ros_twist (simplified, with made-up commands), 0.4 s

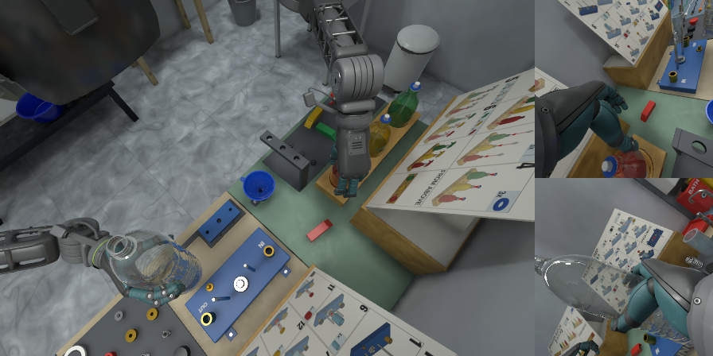R 498 -197 239, 52 85 9, 85 -52 -8, 74, tips 12 3 124, 21 92 125, 4 92 125, -12 95 122. L 612 177 169, -5 -2 -100, -77 64 3, 62, tips 15 -5 125, 24 -81 126, 6 -82 125, -10 -40 66. Base. Camera 697 -78 710, -34 24 -91, 73 68 -9

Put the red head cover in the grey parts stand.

right_twist: {linear: {x: 0.000, y: 0.000, z: 0.000}, angular: {x: 0.00, y: 0.00, z: 0.00}}
right_gripper: {position: 0.059}
right_thumb: {thumb_x: 0.000, thumb_y: 0.000, thumb_z: 0.000}
right_index: {index_x: 0.000, index_y: 0.000, index_z: 0.000}
right_middle: {middle_x: 0.000, middle_y: 0.000, middle_z: 0.000}
right_ring: {ring_x: 0.000, ring_y: 0.000, ring_z: 0.000}
left_twist: {linear: {x: 0.056, y: -0.144, z: -0.151}, angular: {x: 0.05, y: -0.05, z: 0.80}}
left_gripper: {position: 0.040}
left_thumb: {thumb_x: 0.000, thumb_y: -0.034, thumb_z: 0.000}
left_index: {index_x: 0.001, index_y: 0.013, index_z: 0.000}
left_middle: {middle_x: 0.000, middle_y: 0.013, middle_z: 0.000}
left_ring: {ring_x: 0.000, ring_y: 0.000, ring_z: 0.000}
cmd_vel: {linear: {x: 0.000, y: 0.000}, angular: {z: 0.000}}
